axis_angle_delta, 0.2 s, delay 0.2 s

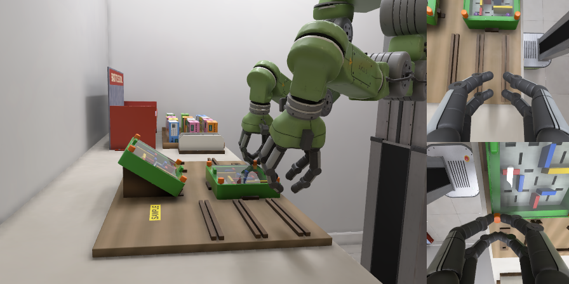R 396 -25 72, 2 -24 -97, 100 0 2, 7, tips 19 -12 145, 18 11 145, -18 5 145, -18 -5 145. L 444 377 108, 0 -42 -91, -100 0 -1, 16, tips 18 16 146, 18 -16 146, -18 -16 146, -18 15 147. Base. Camera 683 1002 277, -15 -98 -15, -99 15 2

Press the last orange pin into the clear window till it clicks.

right position: -0.4 -0.3 -1.6; rotation: -0.73 0.69 -0.04 1.2; gripper: 0.0; thumb: -0.1 3.0 -1.8; index: 0.0 -4.2 -2.9; middle: 0.0 -3.8 -3.0; ring: 0.0 3.8 -3.0
left position: 0.1 0.0 0.0; rotation: 0.73 0.68 -0.07 0.1; gripper: 1.5; thumb: 0.0 0.0 0.0; index: 0.0 0.0 0.0; middle: 0.0 0.0 0.0; ring: 0.0 0.0 0.0
base: 0.0 0.0 0.0
